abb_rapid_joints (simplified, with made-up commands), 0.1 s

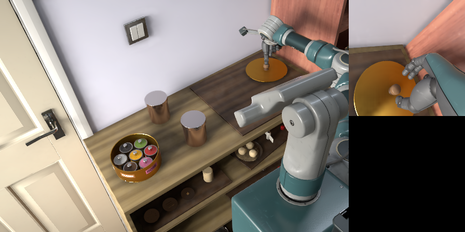R joints 92 55 -91 58 -120 69 -122, 676 -508 77, 0 0 -100, 66 -76 0, 44, tips 15 17 124, 24 76 125, 6 76 125, -10 40 66, -22 39 60. Torso joints 570. Base. Camera -173 320 900, 67 -28 -69, -51 -85 -14
MoveAbsJ [92.1,54.9,-91.1,58.0,-120.3,69.0,-122.2], v10, fine, tool0;
g_MoveTo 44.5;
Set_thumb [14.7,16.9,124.4];
Set_index [23.8,76.3,125.5];
Set_middle [6.0,76.5,125.3];
Set_ring [-9.8,40.2,65.8];
Set_little [-21.6,38.9,59.5];
Set_torso [570.2];
Set_base [0.0,0.0,0.0];

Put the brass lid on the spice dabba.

MoveAbsJ [92.1,55.0,-91.1,58.4,-120.3,69.1,-121.9], v20, fine, tool0;
g_MoveTo 44.9;
Set_thumb [15.0,16.5,124.2];
Set_index [23.8,76.0,125.5];
Set_ring [-9.8,39.4,64.9];
Set_little [-21.4,38.8,58.7];
Set_base [0.0,-0.1,0.0];
